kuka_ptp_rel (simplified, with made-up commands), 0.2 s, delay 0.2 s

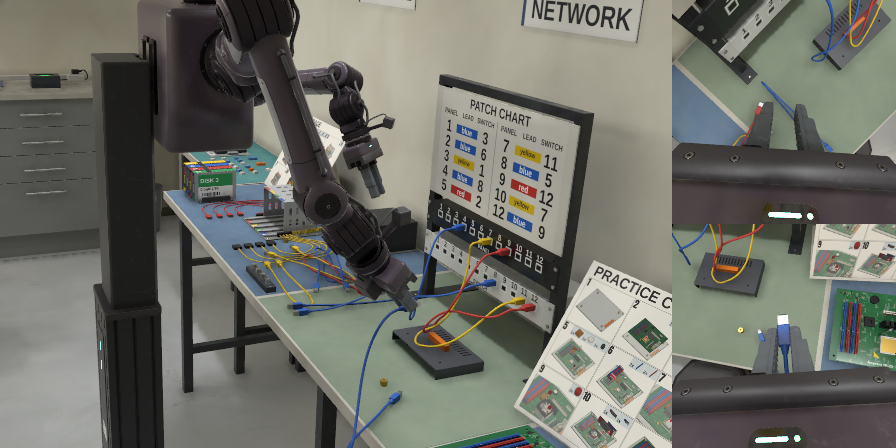R joints 33 120 -104 120 19 12 72, 277 -482 253, 65 17 -74, 25 -97 0, 13. L joints 56 37 -63 106 -74 -29 93, 487 45 287, 28 -32 -90, -76 -64 -1, 23. Torso joints 922. Base. Camera -369 -1570 805, 40 86 -31, 91 -41 4

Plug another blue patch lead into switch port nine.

R: PTP_REL {A1 0.25, A2 -0.46, A3 1.48, A4 -0.01, A5 -1.37, A6 -0.62, A7 0.65}
R: GRIP(0.0)
L: PTP_REL {A1 -0.03, A2 0.07, A3 0.02, A4 0.12, A5 0.00, A6 -0.01, A7 0.04}
